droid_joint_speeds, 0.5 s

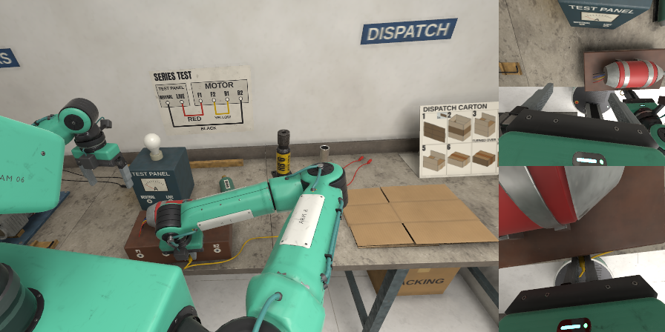R joints 87 17 -103 123 -115 81 -84, 424 18 58, 24 5 -97, 22 -97 0, 12. L joints 81 50 -57 118 97 -115 68, 487 246 273, 0 0 -100, 0 -100 0, 110. Torso joints 554. Base. Camera -16 -287 720, 80 18 -57, 18 -98 -6

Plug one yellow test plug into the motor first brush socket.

[0.00, 0.00, 0.00, -0.03, 0.01, -0.01, -0.03, 1.00, 0.00, 0.00, 0.00, 0.00, 0.00, 0.00, 0.00, 0.00, 0.000, 0.000, 0.000, 0.000]
